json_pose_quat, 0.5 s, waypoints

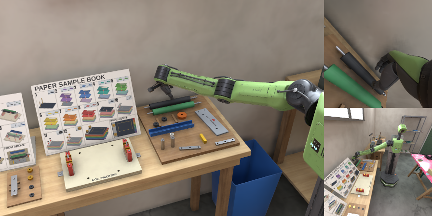R 337 -761 80, -42 0 -91, -1 -100 0, 36, tips 15 22 124, 24 73 125, 6 73 125, -10 40 66. Base. Camera 850 617 1052, -26 -77 -58, -94 33 -1
{"arm": {"position": [0.337, -0.761, 0.080], "rotation": [0.001, -0.976, 0.007, 0.217], "gripper": 0.036, "thumb": [0.015, 0.022, 0.124], "index": [0.024, 0.073, 0.125], "middle": [0.006, 0.073, 0.125], "ring": [-0.010, 0.040, 0.066]}, "base": [0.000, 0.000, 0.000]}

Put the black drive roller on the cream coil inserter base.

{"arm": {"position": [0.338, -0.761, 0.036], "rotation": [-0.004, -0.978, 0.000, 0.211], "middle": [0.006, 0.072, 0.125], "ring": [-0.010, 0.040, 0.065]}}
